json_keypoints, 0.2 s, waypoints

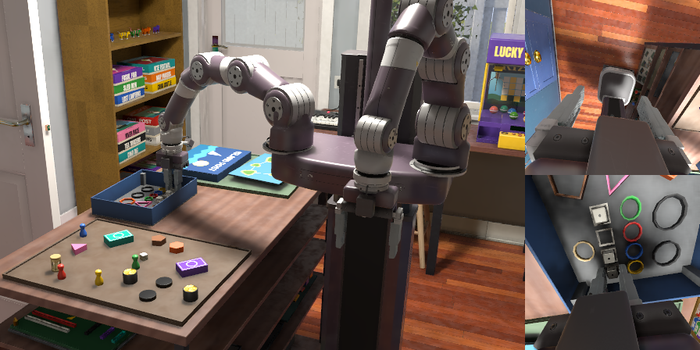R -132 -657 23, 0 0 -100, 2 -100 0, 24. L 399 104 214, 0 0 -100, 0 -100 0, 94. Base. Camera 1451 322 738, -87 -36 -34, -39 92 2
{"right": {"points": [-132.1, -656.6, 143.5, -133.0, -634.8, 23.5, -131.9, -678.6, 23.5]}, "left": {"points": [399.4, 104.2, 333.7, 399.2, 47.3, 213.6, 399.3, 161.3, 213.7]}, "base": [0.0, 0.0, 0.000]}

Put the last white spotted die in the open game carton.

{"right": {"points": [-131.4, -656.7, 168.3, -132.2, -634.9, 48.3, -131.2, -678.7, 48.3]}, "left": {"points": [399.3, 104.1, 333.7, 399.2, 47.2, 213.7, 399.2, 161.2, 213.7]}}
